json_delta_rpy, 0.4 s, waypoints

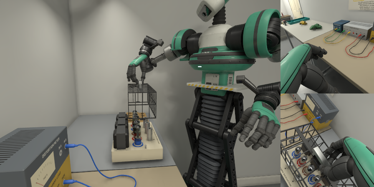R 398 -163 335, -5 12 -99, 100 -2 -5, 11, tips 19 36 124, 23 66 125, 5 57 120, -11 48 112, -27 83 110. L 341 279 200, 50 -32 -81, -78 -57 -25, 96, tips 15 12 123, 21 -106 124, 4 -106 125, -13 -107 122, -28 -104 102. Base. Camera 833 463 411, -56 -81 -18, -82 57 -1

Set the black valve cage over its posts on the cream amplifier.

{"right": {"position": {"x": -4.7, "y": 10.7, "z": -10.0}, "rotation": {"roll": -0.5, "pitch": -0.3, "yaw": -0.3}, "grip": 0.00, "thumb": {"thumb_x": -1.3, "thumb_y": 24.5, "thumb_z": -10.8}, "index": {"index_x": -0.8, "index_y": -11.3, "index_z": -3.5}, "middle": {"middle_x": 0.1, "middle_y": -7.9, "middle_z": -4.7}, "ring": {"ring_x": 0.3, "ring_y": -4.8, "ring_z": -3.0}, "little": {"little_x": -0.1, "little_y": -0.3, "little_z": 0.0}}, "left": {"position": {"x": -0.3, "y": -0.5, "z": 0.2}}}
